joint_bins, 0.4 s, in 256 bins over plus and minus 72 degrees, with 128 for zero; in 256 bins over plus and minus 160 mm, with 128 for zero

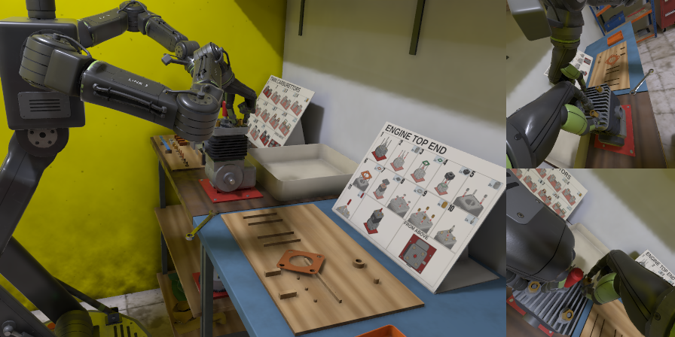R joints 70 27 -66 106 42 -84 58, 530 -33 240, 6 7 -100, 98 21 8, 8, tips 15 31 124, 15 64 126, 7 43 74, -10 40 66, -22 40 58. L joints 110 41 -118 111 100 -24 3, 461 40 241, 3 -17 -98, -47 87 -17, 8, tips 15 -30 125, 15 -64 126, 7 -43 73, -10 -40 66, -21 -39 60. Torso joints 471. Base. Camera 113 -1225 559, 34 87 -35, 94 -35 4

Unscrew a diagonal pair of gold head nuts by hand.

128 123 127 128 120 115 146 22 128 128 128 128 128 128 128 128 128 128 128 128 129 128 129 110 130 151 118 148 109 89 21 128 128 128 128 128 128 128 128 129 128 128 128 128 128 128 128 128 128 128
